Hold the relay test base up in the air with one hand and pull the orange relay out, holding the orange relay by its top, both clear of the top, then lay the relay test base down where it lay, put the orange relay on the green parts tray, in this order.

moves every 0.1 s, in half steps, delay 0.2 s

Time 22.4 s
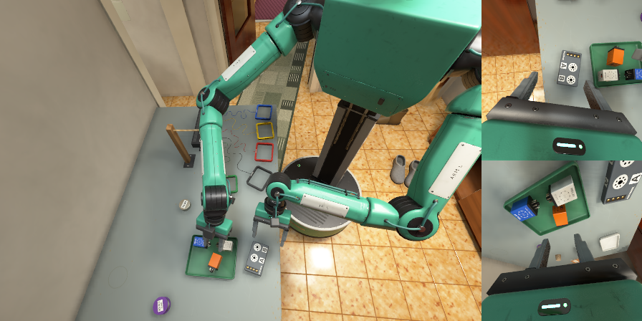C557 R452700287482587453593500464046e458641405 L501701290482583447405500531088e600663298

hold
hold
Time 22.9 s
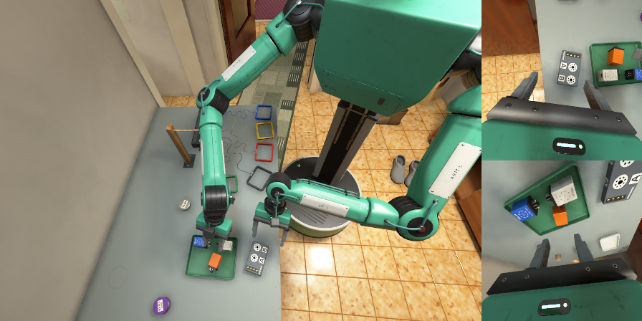C557 R452700287482587453593500464046e458641405 L501701290482583447405500531088e600663298

done
